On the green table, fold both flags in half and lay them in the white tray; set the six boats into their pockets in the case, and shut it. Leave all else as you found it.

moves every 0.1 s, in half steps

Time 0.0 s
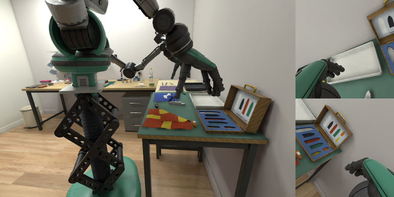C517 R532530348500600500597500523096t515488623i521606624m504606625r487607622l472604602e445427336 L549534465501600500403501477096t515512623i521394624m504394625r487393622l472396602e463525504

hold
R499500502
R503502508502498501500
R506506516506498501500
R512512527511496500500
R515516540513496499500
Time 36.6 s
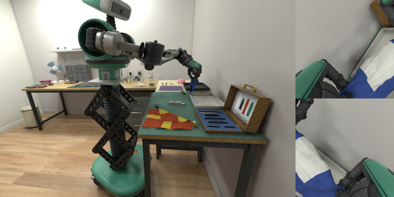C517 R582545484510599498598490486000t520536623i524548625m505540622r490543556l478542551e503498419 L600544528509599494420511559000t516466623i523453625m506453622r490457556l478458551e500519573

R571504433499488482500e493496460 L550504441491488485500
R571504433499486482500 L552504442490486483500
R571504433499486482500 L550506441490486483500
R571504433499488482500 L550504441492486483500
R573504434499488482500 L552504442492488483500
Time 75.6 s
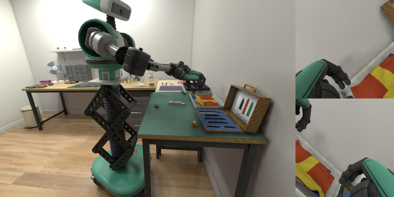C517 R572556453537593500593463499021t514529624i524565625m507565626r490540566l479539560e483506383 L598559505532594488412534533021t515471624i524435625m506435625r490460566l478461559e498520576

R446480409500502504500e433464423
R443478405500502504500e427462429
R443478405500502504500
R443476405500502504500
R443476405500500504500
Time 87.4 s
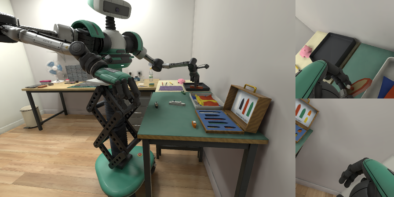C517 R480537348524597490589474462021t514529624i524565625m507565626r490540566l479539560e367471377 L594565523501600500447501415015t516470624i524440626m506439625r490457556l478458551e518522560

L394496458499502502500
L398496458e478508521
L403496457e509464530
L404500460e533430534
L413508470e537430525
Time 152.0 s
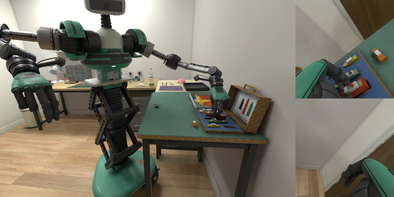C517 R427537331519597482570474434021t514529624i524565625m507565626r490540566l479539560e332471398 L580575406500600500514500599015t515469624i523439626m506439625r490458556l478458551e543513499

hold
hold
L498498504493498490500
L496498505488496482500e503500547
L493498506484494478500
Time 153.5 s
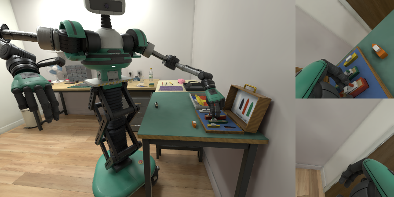C517 R427537331519597482570474434021t514529624i524565625m507565626r490540566l479539560e332471398 L579578406517598488510510599015t515469624i523439626m506439625r490458556l478458551e542515510

L497502501501500503500
L500500500500500504500
L501500498499500506500
L503504499501500507500
L502508501
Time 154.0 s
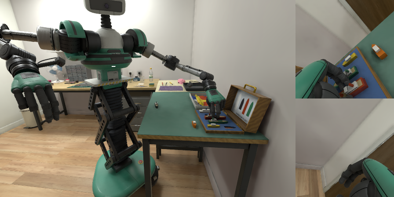C517 R427537331519597482570474434021t514529624i524565625m507565626r490540566l479539560e332471398 L579579406513599489510510599015t515469624i523439626m506439625r490458556l478458551e542516509

L500506500501500503500
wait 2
Lt501489497i499507498m500505498r500499500
Lt500496499i500502499m500502499
Lt500501500i500499500m500499500r500501500
Lt500501500i500499500r500501500
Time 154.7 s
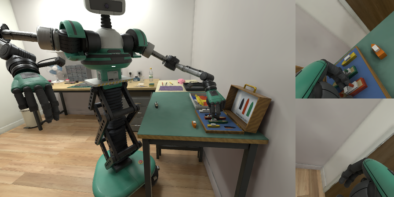C517 R427537331519597482570474434021t514529624i524565625m507565626r490540566l479539560e332471398 L579579406512599489510510599017t515470624i524438626m507438625r490457556l478458551e542516508

Lt500502500i500498500m500498500
Lt500502500i500498500m500497500
Lt500503500i500497500
Lt500502500i500496500r500500502l500501501
Lt500501500r500500503l500501503
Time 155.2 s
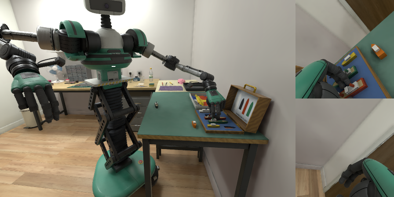C517 R427537331519597482570474434021t514529624i524565625m507565626r490540566l479539560e332471398 L579579406512599489510510599023t514473624i524435626m507434625r490458556l478459551e542516508

hold
hold
Lr500501501
L500496500
L500488500
L500476500i500501500r500500502l500500502
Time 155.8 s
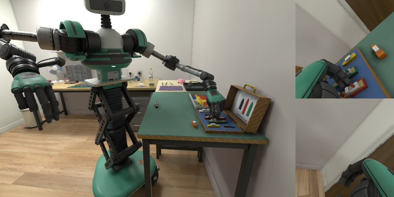C517 R427537331519597482570474434021t514529624i524565625m507565626r490540566l479539560e332471398 L579578406512599489510510599025t514473624i524433626m507434625r490459560l478459554e542516508

L502462501r500500504
L500452500t501499500
L500452500m500499500r500501504l500500502
L500460500r500500502
L500476500r500500502
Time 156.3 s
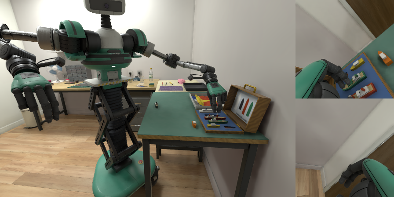C517 R427537331519597482570474434021t514529624i524565625m507565626r490540566l479539560e332471398 L579568406513599489510510599024t515472624i524434626m507434625r490460565l478460557e544512511

Ll501501503
hold
Ll501501502
L497498501500502500500t500503500i500497500m500498500
L482498516499510502500t500508500i500492500m500492500
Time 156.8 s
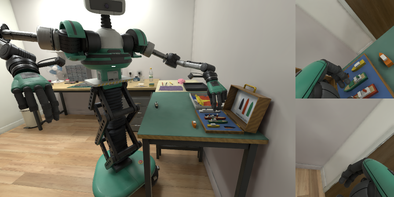C517 R427537331519597482570474434021t514529624i524565625m507565626r490540566l479539560e332471398 L579567406512599489511510599026t515474624i524432626m507432625r490460566l479461559e544512511

L462498536501522503500t500514500i500487500m500487500
L443498556503534503500i500489500e501484553
L431496568503542503500m500493500
L423496576505546504500
L419496576505548504500
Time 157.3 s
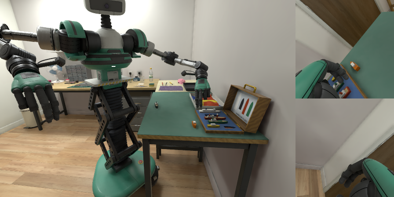C517 R427537331519597482570474434021t514529624i524565625m507565626r490540566l479539560e332471398 L563566422507599488542508590052t515486624i524420626m507420625r490460566l479461559e543508524

L417496575507548503500
L418496578507548503500
L418496578507550503500
L418496578505550504500
L416494577505550502500
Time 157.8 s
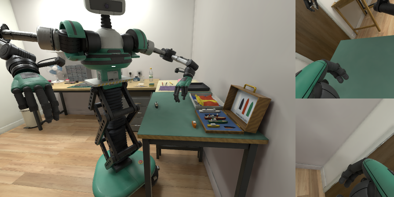C517 R427537331519597482570474434021t514529624i524565625m507565626r490540566l479539560e332471398 L542565442501600491576505565052t515487624i524420626m507420625r490460566l479461559e541501537

L416496577507548503500
L416496577508548501500
L418496578506548501500
L418496578506550501500
L419498576506548501500
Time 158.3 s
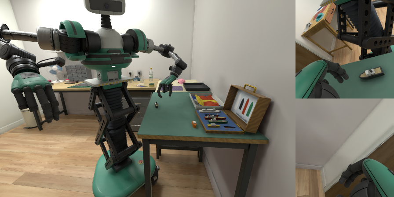C517 R427537331519597482570474434021t514529624i524565625m507565626r490540566l479539560e332471398 L521564462500600496596501527052t515487624i524420626m507420625r490460566l479461559e539493545

L424500569506544501500
L434504561506538501500
L452510545504528500500
L469514530503518499500
L485508515
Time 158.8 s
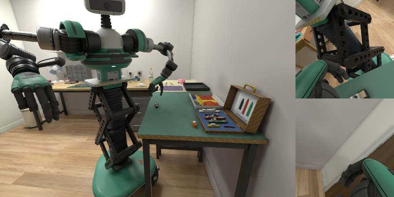C517 R427537331519597482570474434021t514529624i524565625m507565626r490540566l479539560e332471398 L508566474500600500600500502052t515487624i524420626m507420625r490460566l479461559e538489548

hold
L500500500
hold
L500502500t500496500i500503500m500503500
L499512497500502500500t500494500i500505500m500505500
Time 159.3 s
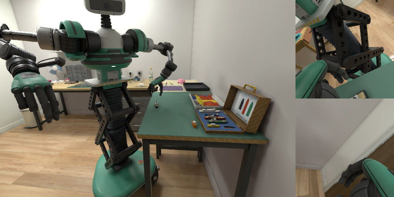C517 R427537331519597482570474434021t514529624i524565625m507565626r490540566l479539560e332471398 L508567474500600500600500502049t515485624i524421626m507421625r490460566l479461559e538489548

L500524496i500505500
L501534492t500495500i500506500m500505500
L502542490t500496500i500506500m500505500
L501544492t500496500i500506500m500505500
L501542494t500496500i500506500m500505500e502524486
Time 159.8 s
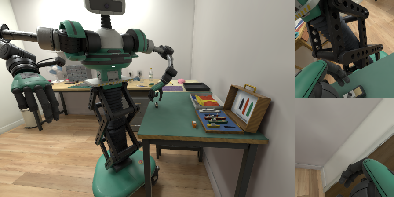C517 R427537331519597482570474434021t514529624i524565625m507565626r490540566l479539560e332471398 L508576472500600500600500501034t515478624i524430626m507429625r490460566l479461559e538496546

L500534496t500496500i500507500m500505500
L502528496t500496500i500507500m500505500
L501522498t500496500i500507500m500505500
L500514500t500496500i500507500m500505500
Lt500495500i500502499m500505500
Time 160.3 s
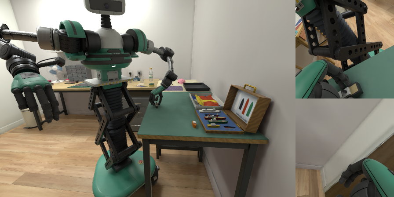C517 R427537331519597482570474434021t514529624i524565625m507565626r490540566l479539560e332471398 L508582472500600500600500501021t515474625i524439626m507436625r490460566l479461559e538500544

L500502500t499500500m500505500
Lm500505500
Lt500495499i499504499m500501499
Lt501488497i499507499m499503498r500500498l500500499
L500498500t502482495i499509498m499505497r500500497l500500497
L500484500t502481495i499509497m499507497l501500497
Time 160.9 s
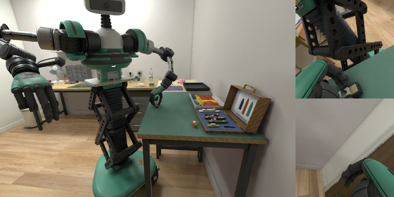C517 R427537331519597482570474434021t514529624i524565625m507565626r490540566l479539560e332471398 L508582472500600500600500501019t515473624i524440626m506438625r490460564l479461558e538500544

L500464500t502483495r500500497
L503446499500498500500i498510497r500500497l501499498
L507440494500494500500l500500498
L521444483500488500500r499500497l500500498
L539454471502480501500l500500498
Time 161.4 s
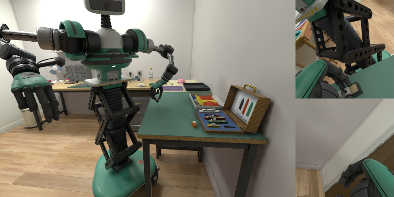C517 R427537331519597482570474434021t514529624i524565625m507565626r490540566l479539560e332471398 L510570470500600500600500505018t515472624i524440626m506439625r490460560l479460555e539494546

L560470457502468501500r500499497l500499498
L575484443500458500500
L585494435498452499500
L591496433498450499500r499499498l500499498
L592496434500448500500
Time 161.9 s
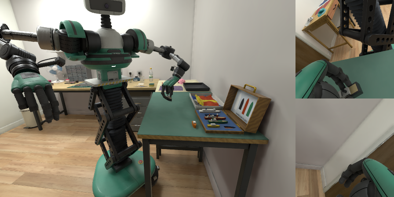C517 R427537331519597482570474434021t514529624i524565625m507565626r490540566l479539560e332471398 L529566456500600500592500540018t515472624i524440626m506439625r490459557l479459552e540497542

L591496433500448500500
L591496433499448497500r500498499
L591496433499450497500e511520461
L591498431499450497500e511522455
L591498431501450498500e510520452
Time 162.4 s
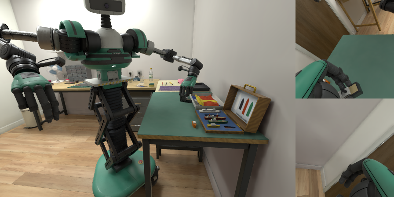C517 R427537331519597482570474434021t514529624i524565625m507565626r490540566l479539560e332471398 L552565438499600500565501576018t515472624i524440626m506439625r490457556l478459551e543503532

L591498431501448498500
L591496433499448497500
L585500437499452497500
L578506442499456497500
L562516453500464496500
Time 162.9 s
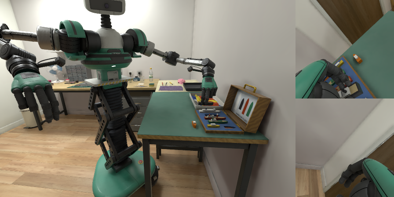C517 R427537331519597482570474434021t514529624i524565625m507565626r490540566l479539560e332471398 L574565421498600500526501596018t515472624i524440626m506439625r490457556l478459551e545508517

L545528467500474496500
L524538484501486498500
L510540493
L501534498
L500526500499500497500
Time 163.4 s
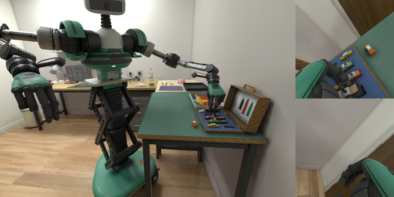C517 R427537331519597482570474434021t514529624i524565625m507565626r490540566l479539560e332471398 L580573417499600500514500599018t515472624i524440626m506439625r490457556l478459551e544512510

L499514502
hold
hold
hold
L502504496495498496500
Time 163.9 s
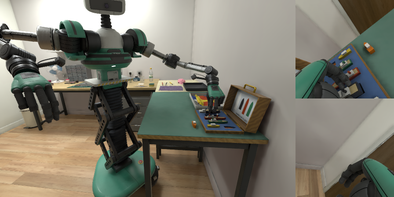C517 R427537331519597482570474434021t514529624i524565625m507565626r490540566l479539560e332471398 L580575417500600499514501599018t515472624i524440626m506439625r490457556l478459551e543513511

L502508495492496492500
L499510497495496491500
L498510499496498494500
L498510499
L501508498501500498500
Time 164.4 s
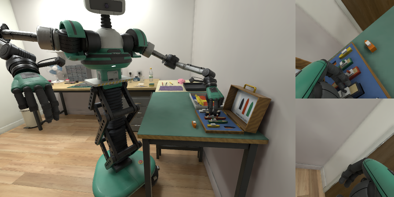C517 R427537331519597482570474434021t514529624i524565625m507565626r490540566l479539560e332471398 L580577416505600495512504599018t515472624i524440626m506439625r490457556l478459551e542514513

L498506499
L498504499500500500500
L497502501499500502500
L497500501500500504500
L500502500501500507500
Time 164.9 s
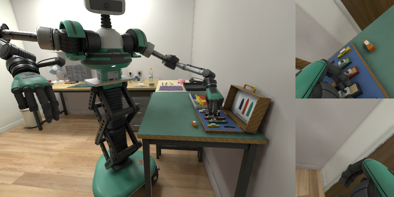C517 R427537331519597482570474434021t514529624i524565625m507565626r490540566l479539560e332471398 L580579416504600496512503599018t515472624i524440626m506439625r490457556l478459551e542514512

L503502499500500509500
L503504499500500509500
L502504501501500507500
L500504500
hold
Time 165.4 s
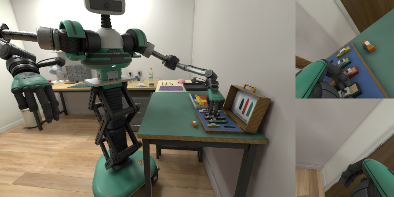C517 R427537331519597482570474434021t514529624i524565625m507565626r490540566l479539560e332471398 L580580416498600497512503599018t515472624i524440626m506439625r490457556l478459551e542515509

hold
Lt501484496i498511496m500507497
Lt501488497i499508497m500505498
Lt500496499i500503499m500502499
Lt501500500i500499500m500499500
Lt500501500i500498500m500498500
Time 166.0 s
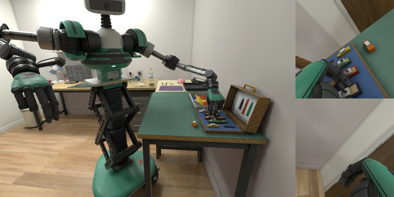C517 R427537331519597482570474434021t514529624i524565625m507565626r490540566l479539560e332471398 L580580416498600497512503599020t515473624i524439626m506438625r490457556l478459551e542515509

Lt500501500i500498500m500498500
Lt500502500i500497500m500497500
Lt500504500i500497500m500496500
Lm499496500
Lt500502500m499496500
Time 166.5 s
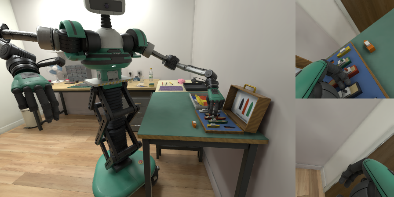C517 R427537331519597482570474434021t514529624i524565625m507565626r490540566l479539560e332471398 L580580416498600497512503599027t515477624i524435626m506435625r490457556l478459551e542515509

Lt500499500
Lt500498500
Lt500498500
L502498501m500498501
L502488501
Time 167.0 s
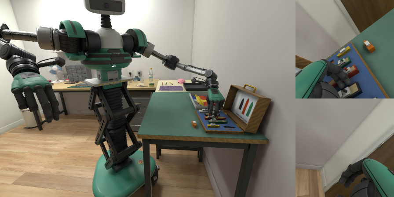C517 R427537331519597482570474434021t514529624i524565625m507565626r490540566l479539560e332471398 L580579416498600497512503599027t515476624i524435626m505433625r490457556l478459551e542515509

L501476498m501498501
L501460498m501500500e510480511
L500452500m500501500
L499452502t500499500i499496500m500501500r500502504l500500502
L498460499i499497500l500501503
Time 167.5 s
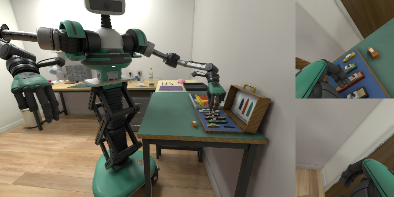C517 R427537331519597482570474434021t514529624i524565625m507565626r490540566l479539560e332471398 L580569416498600497512503599027t515475624i524433626m506432625r490458557l478459552e544511512

L500476500r500502507l501502506
Lr500500504
L500500500r500500504l500500503
Lr500500502l500500502
L497498497t500502500i500498500m500497500r500500502l500500502
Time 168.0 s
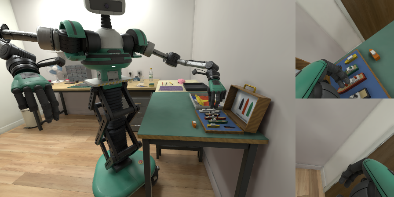C517 R427537331519597482570474434021t514529624i524565625m507565626r490540566l479539560e332471398 L580567416498600497512503599028t515475624i523432626m506432625r490459564l478460558e544510512

L481496488t500508500i500493500m500492500r500500502
L461494474t500513500i500487500m500487500
L440494463503502499500t500517500i500484500m500483500r500501501l501500501
L429492453i500487500r500501501
L420490448503504499500
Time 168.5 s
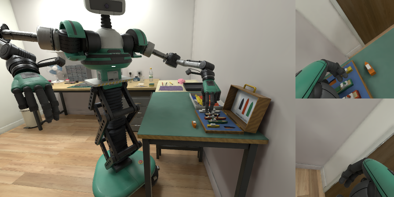C517 R427537331519597482570474434021t514529624i524565625m507565626r490540566l479539560e332471398 L567566407499600498513502599063t515492625i523414626m506414625r490460566l479461559e544511510

L420490448501502498500
L425494452501502498500i500500499
L437500459501502498500e499502473
L454506471
L473510482
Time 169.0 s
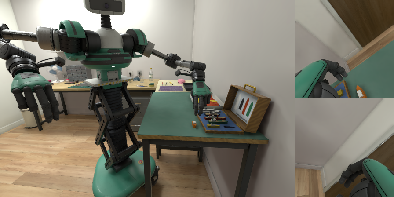C517 R427537331519597482570474434021t514529624i524565625m507565626r490540566l479539560e332471398 L551566397500600499515501599066t515494624i523413625m506413625r490460566l479461559e543512504

L486508492
hold
hold
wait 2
L502516501
L502532501503500499500
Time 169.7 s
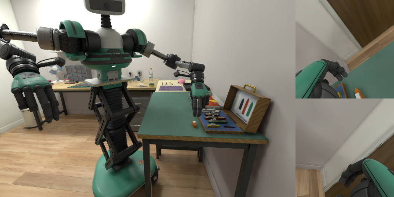C517 R427537331519597482570474434021t514529624i524565625m507565626r490540566l479539560e332471398 L550567397500600499515501599066t515494624i523413625m506413625r490460566l479461559e543513503

L502546501
L504550502
L504550502500502500500
L502544501
L500532500
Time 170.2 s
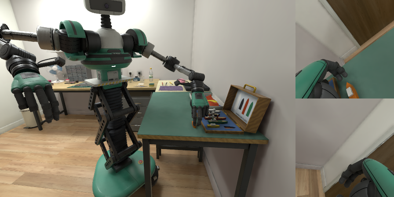C517 R427537331519597482570474434021t514529624i524565625m507565626r490540566l479539560e332471398 L551580397500600501516499599066t515494624i523413625m506413625r490460566l479461559e540517501

L502520501
L500510500
hold
hold
hold
Lt500495500i500506500m500505500
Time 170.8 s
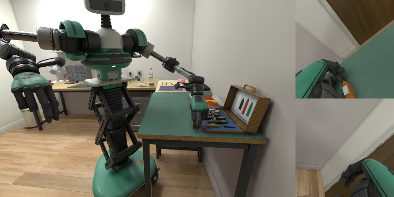C517 R427537331519597482570474434021t514529624i524565625m507565626r490540566l479539560e332471398 L551582397500600500515500599066t515494624i523413625m506413625r490460566l479461559e540519501

hold
Li500506500m500505500
Lt500496500i500505500m500505500
Lt500496500i500505500m500505500
Lt500496500i500505500m500505500
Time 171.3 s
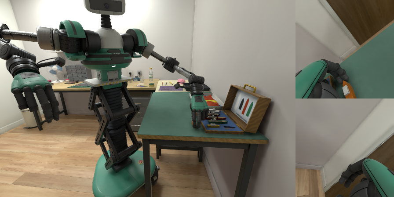C517 R427537331519597482570474434021t514529624i524565625m507565626r490540566l479539560e332471398 L551582397500600500515500599050t515487625i523423625m506421625r490460566l479461559e540519501

Lt500496500i500505500m500505500
Lt500496500i500504500m500505500
Lt500496500i500504500m500505500
Lt500496500i500504500m500505500
Lt500495500i500504500m500505500
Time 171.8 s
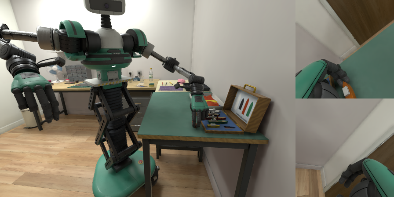C517 R427537331519597482570474434021t514529624i524565625m507565626r490540566l479539560e332471398 L551582397500600500515500599039t515482625i523429625m506428626r490460566l479461559e540519501

Lt500500499i500504500m500505500
Lt500497499i500501500m500501499
Lt501490498i500503499m500503498r500500498l500500499
Lt501483498i500504499m500505498r500500497l500500497
Lt501483497i499506498m500507498
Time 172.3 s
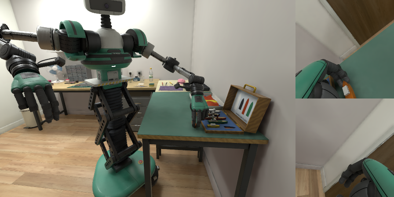C517 R427537331519597482570474434021t514529624i524565625m507565626r490540566l479539560e332471398 L551582397500600500515500599034t515479624i524429625m506430625r490460564l479460558e540519501

Li499508498m500508498r500500497
Li499510498m500509498r500500497l501500498
Ll501499498
Lt501485497r500500497l501499498
Li498508499m500507498l500500498
Lr500499497l500500498
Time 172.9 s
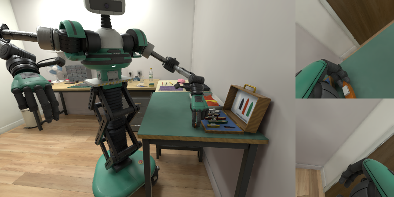C517 R427537331519597482570474434021t514529624i524565625m507565626r490540566l479539560e332471398 L551582397500600500515500599033t515479624i524430625m506431625r490460560l479460554e540519501

hold
Lr500499498l500499498
hold
hold
Li499508498r499499499l500499499
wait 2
Li498508498r500498499
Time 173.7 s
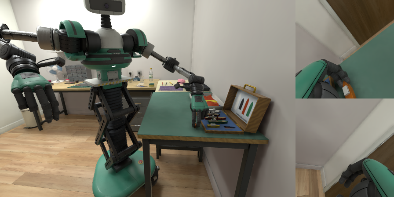C517 R427537331519597482570474434021t514529624i524565625m507565626r490540566l479539560e332471398 L551582397500600500516500599033t515479624i524431625m506431625r490458556l478458551e540519501

L500490500
L500474500
L503454499
L503442499500498500500
L508440497500490500500
